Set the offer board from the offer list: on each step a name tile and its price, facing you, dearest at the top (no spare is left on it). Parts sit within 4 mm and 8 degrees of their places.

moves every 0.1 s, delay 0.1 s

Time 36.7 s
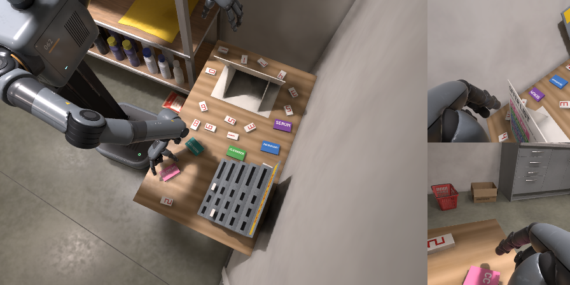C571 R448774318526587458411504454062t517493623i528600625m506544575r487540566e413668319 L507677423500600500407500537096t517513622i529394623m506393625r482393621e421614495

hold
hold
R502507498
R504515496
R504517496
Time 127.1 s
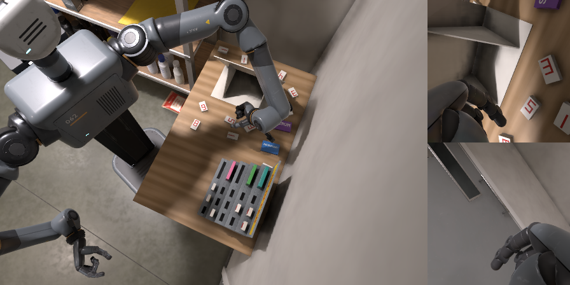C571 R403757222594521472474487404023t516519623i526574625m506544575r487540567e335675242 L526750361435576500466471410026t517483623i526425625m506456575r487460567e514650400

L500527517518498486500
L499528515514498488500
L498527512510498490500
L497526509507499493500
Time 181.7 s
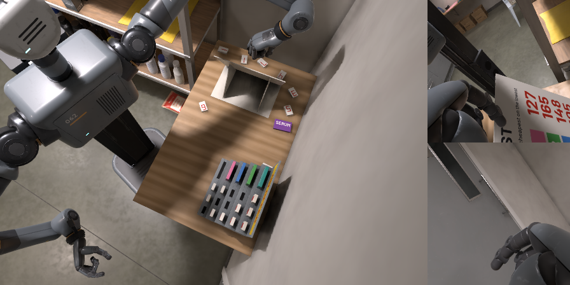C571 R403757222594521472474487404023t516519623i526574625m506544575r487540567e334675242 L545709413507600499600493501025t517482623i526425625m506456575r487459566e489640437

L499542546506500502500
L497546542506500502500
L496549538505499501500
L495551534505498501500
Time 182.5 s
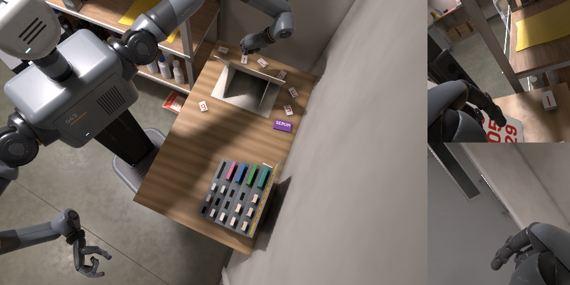C571 R403757222594521472474487404023t516519623i526574625m506544575r487540567e334675242 L543749447501599514600498502025t517482623i526425625m506456575r487459566e497653434

L496538515502498499500e510523492
L498533510502499499500e508523493
L496528508e505520495
L498522505500499499500
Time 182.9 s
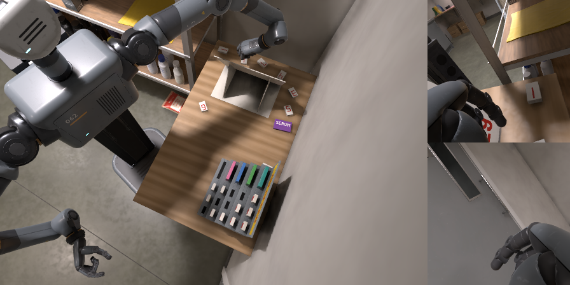C571 R403757222594522472474487404023t516519623i526574625m506544575r487540567e334675242 L541765454501599517600498505025t517482623i526425625m506456575r487459566e502664431

L499516504500499499500
L499509502
hold
hold
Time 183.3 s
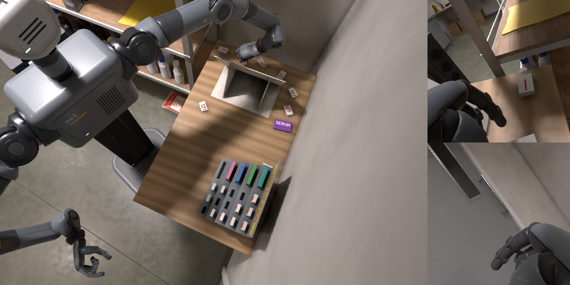C571 R403757222594521472474487404023t516519623i526574625m506544575r487540567e334675242 L541773456501599517600498506025t517482623i526425625m506456575r487459566e502670429

hold
L501508500
L501515500
L500518501
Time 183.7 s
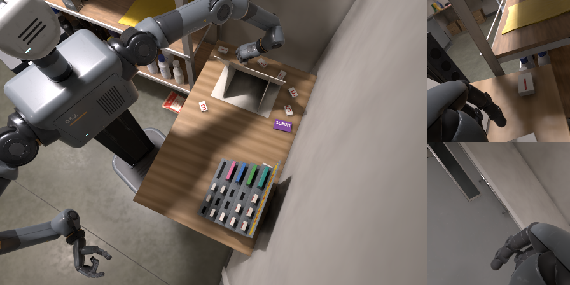C571 R403757222594521472474487404023t516519623i526574625m506544575r487540567e334675242 L541774456501598517600498506025t517482623i526425625m506456575r487459566e503671429

L501515502
L500510501
L500505500t500498500i500502500
L500503500t500493500i499507500
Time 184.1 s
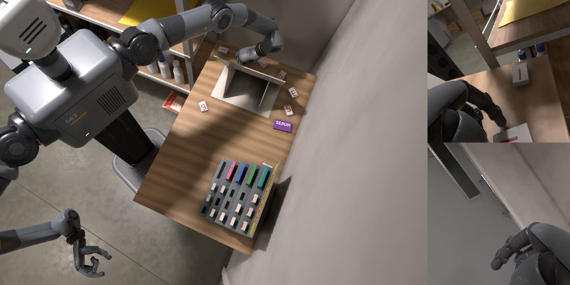C571 R403757222594522472474487404023t516519623i526574625m506544575r487540567e334675242 L541780456501599517600498506025t517482623i526425625m506456575r487459566e503678427

Lt500495501i499506501
Lt501495500i500504499m500500499
Lt501489498i499510497m500500497r500500497
L499497500t502481495i499517494
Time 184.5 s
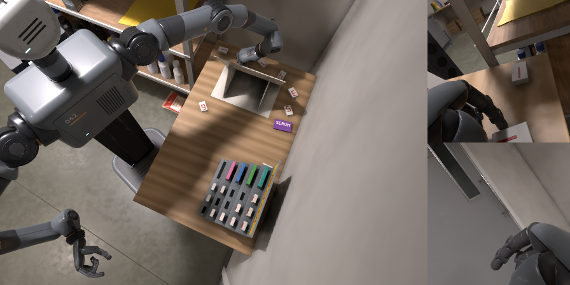C571 R403757222594521472474487404023t516519623i526574625m506544575r487540567e334675242 L541781456501598517600498506017t517477624i525431625m506456575r487459566e503678427

L499493500t501485497i499513497m500500497r500500497
L500487500i499513497m500500497r500500497
L500485500m500500497r500500497
L500489500m500500497
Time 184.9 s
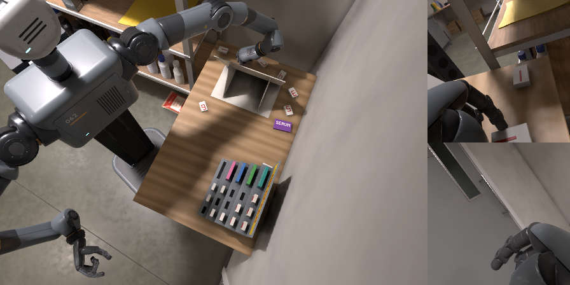C571 R403757222594521472474487404023t516519623i526574625m506544575r487540567e334675242 L541778456501598517600498505012t516473623i525433624m506456571r487459563e503675428

L500496500t503487497i499513496m500500497r500500497
hold
L500500500m500500497r500499497
hold
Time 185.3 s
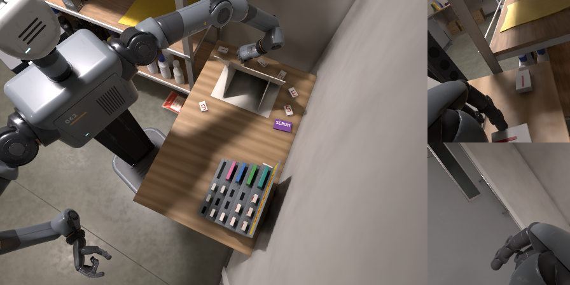C571 R403757222594521472474487404023t516519623i526574625m506544575r487540567e334675242 L541775456501598517600498506012t516474623i525434624m506456567r487459559e503673429

Lm500500497r500499498
L500498499
L502489496499500500500
L505478491497501499500
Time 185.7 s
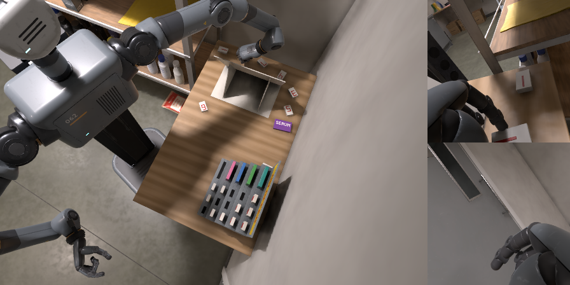C571 R403757222594521472474487404023t516519623i526574625m506544575r487540567e334675242 L541775456501598517600498506012t516474623i525434624m506456564r487458557e503672429

L507468486494502499500t504486497i499514496m500499499r500499500
L508462482493503498500t504485496i499515495
L510457477491503498500t504484496i499516495
L512453472490503498500
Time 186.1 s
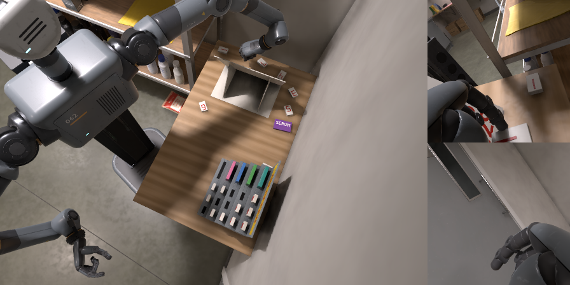C571 R403757222594521472474487404023t516519623i526574625m506544575r487540567e334675242 L544763450504599510600496503013t516474623i525434624m506455563r486458557e501661431

L512451470489503498500
L512451468489503498500
L511452466488502498500
L511453464488501499500
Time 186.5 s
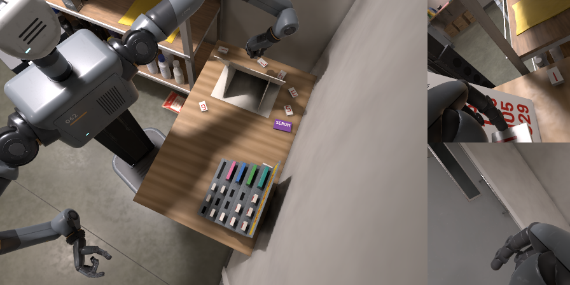C571 R403757222594521472474487404023t516519623i526574625m506544575r487540567e334675242 L549742437508600495600492499013t516474623i525434624m506455563r486457557e496650434

L511454462488501499500
L510457461489500499500
L509459459489499500500
L508461456489499500500
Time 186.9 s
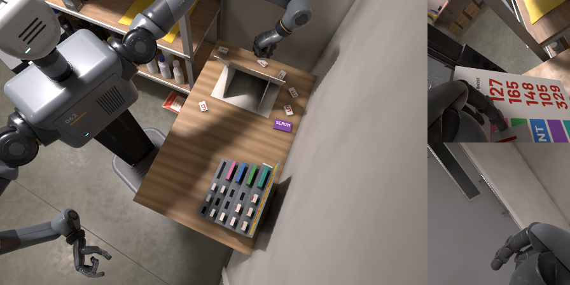C571 R403757222594521472474487404023t516519623i526574625m506544575r487540567e334675242 L553722420510597478599490499013t516474623i525434624m506455563r486457557e493645435

L507463453489497501500
L506466451490496502500
L504472448491494503500
L503477446492492503500
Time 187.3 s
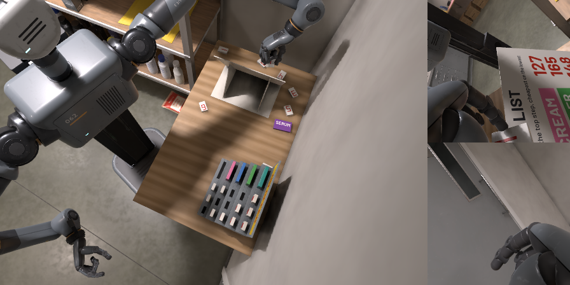C571 R403757222594521472474487404023t516519623i526574625m506544575r487540567e334675242 L556706400510593463600491505013t516474623i525434624m506455563r486457557e494644434

L501482444493490504500
L499487443493488505500
L497493441494485505500
L496498442496483504500
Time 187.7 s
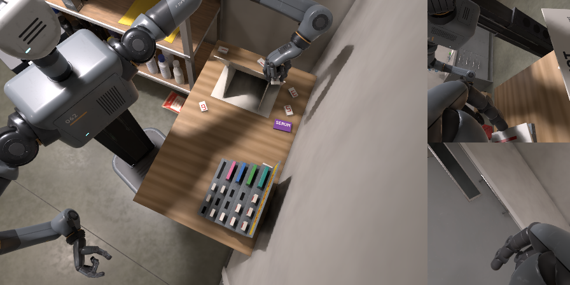C571 R403757222594521472474487404023t516519623i526574625m506544575r487540567e334675242 L556698375510589455598499520013t516474623i525434624m506455563r486457557e498646431

L495504443497483504500
L493508443497482503500
L491512445497480501500e502498497
L490514447498479500500
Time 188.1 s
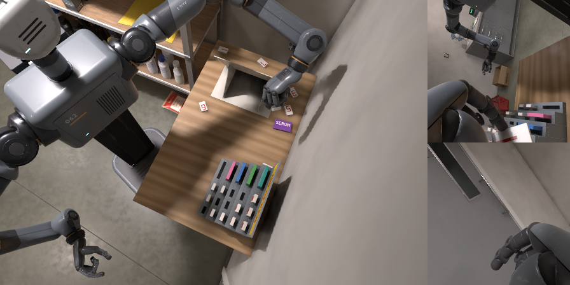C571 R403757222593521472474487404023t516519623i526574625m506544575r487540567e334675242 L554698350516588455590506543013t516474623i525434624m506455563r486457557e501648428

L488516447497479498500
L485519448496480495500
L483521451495480493500
L481522453494480491500
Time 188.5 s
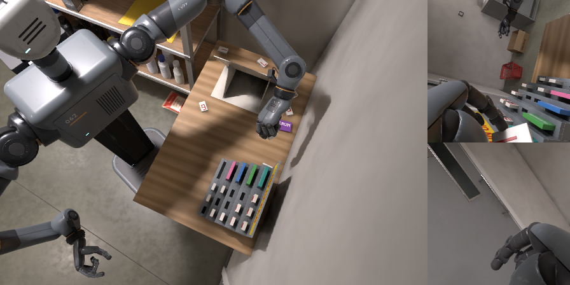C571 R403757222594521472474487404023t516519623i526574625m506544575r487540567e334675242 L550705327531586459573507568013t516474623i525434624m506455563r486457557e501648427

L477524456491482488500
L474525459489483486500
L471528464488485484500
L470528467486487483500
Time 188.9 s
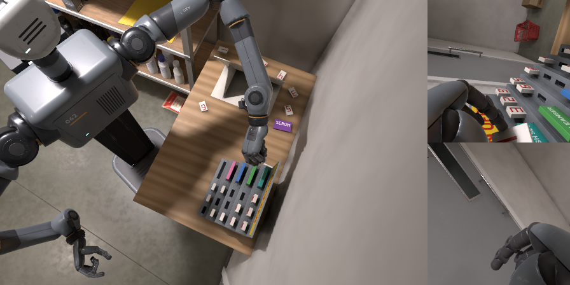C571 R403757222594521472474487404023t516519623i526574625m506544575r487540567e334675242 L542715308554575461553506585013t516474623i525434624m506455563r486457557e504651425

L469530471485489482500
L468533476485490482500
L470533481485492483500
L474533485486494485500
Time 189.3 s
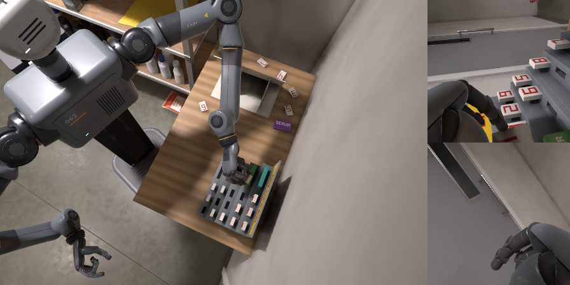C571 R403757222593522472474487404023t516519623i526574625m506544575r487540567e334675242 L530726295576550459540513591013t516474623i525434624m506455563r486457557e511663415

L478532488488496487500e503546473
L482530491490497489500t505484496e500539475
L488528493492498491500
L494526495495499494500
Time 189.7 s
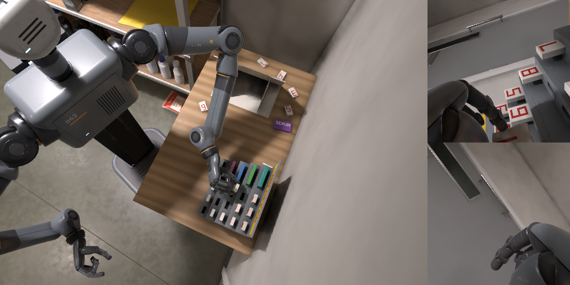C571 R403757222593522472474487404023t516519623i526574625m506544575r487540567e334675242 L520739290586527458537522590013t517474623i525434624m506455563r486457557e512683404

L498520496497500497500
L500515498499500498500
L501508499
L500503500500500500500
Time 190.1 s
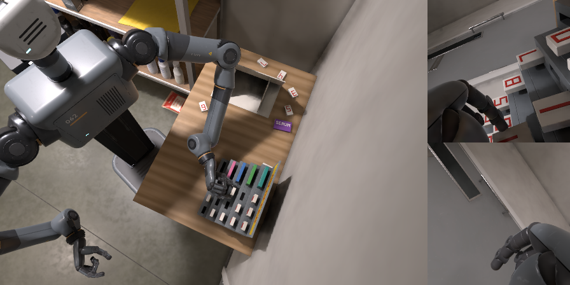C571 R403757222594522472474487404023t516519623i526574625m506544575r487540567e334675242 L519747288588519457538525589013t518474623i525434624m506455563r486457557e511692399

hold
Lt502484496
hold
L500501501503500497500
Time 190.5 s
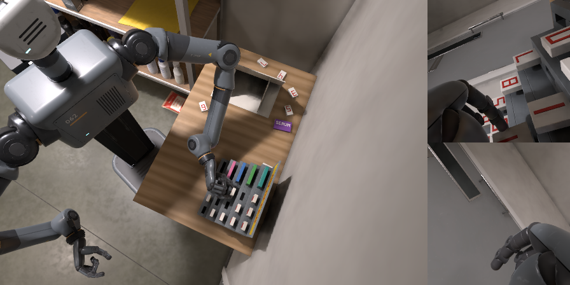C571 R403757222594521472474487404023t516519623i526574625m506544575r487540567e334675242 L519748288588519457538525589013t518474623i525434624m506455563r486457557e511693399

L499503501505500495500
L499503501504500496500
hold
L500501500
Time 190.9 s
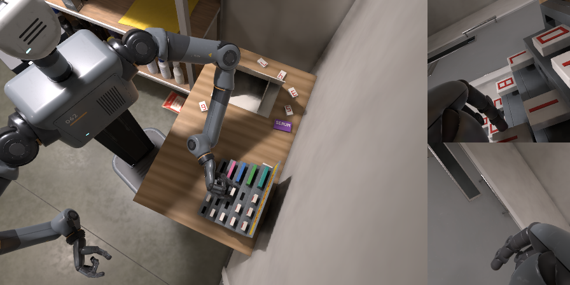C571 R403757222594521472474487404023t516519623i526574625m506544575r487540567e334675242 L519749288589516458539519590013t517474623i525434624m506455563r486457557e511693398

L500503500
L500505500
L500505500
hold
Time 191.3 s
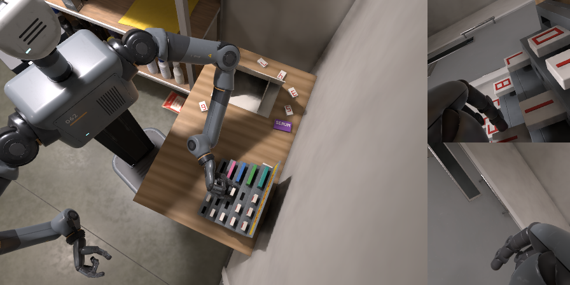C571 R403757222594521472474487404023t516519623i526574625m506544575r487540567e334675242 L519750288589516458539518590013t517474623i525434624m506455563r486457557e510693398

hold
hold
L500503501
L500505500
L500506500
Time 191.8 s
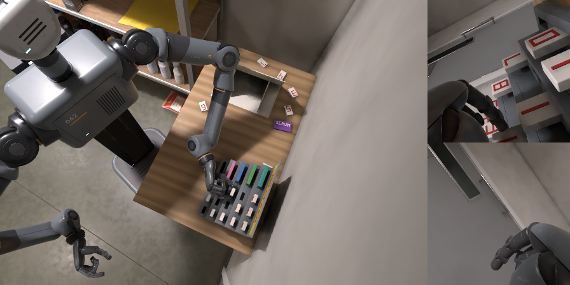C571 R403757222594521472474487404023t516519623i526574625m506544575r487540567e334675242 L519751288589516458539518590013t517474623i525434624m506455563r486457557e510694398

L500504500t502488497i499512496
Lt501496499i500504499
L500499501t500501500i500499500
L500498501t500501500i500499500
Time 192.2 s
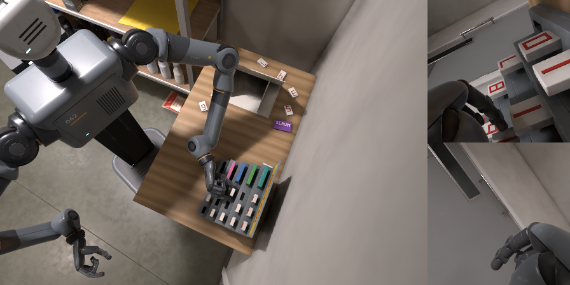C571 R403757222594521472474487404023t516519623i526574625m506544575r487540567e334675242 L519753288589516458539518590014t517474623i525433624m506455563r486457557e510695397

L499497500t500502500i500498500
L494493502t500502500i500498500
L489487505501500500500t500505500i500496500m500500502r500501501
L484482509505502500500i500496500m500501506r500501505e504484510
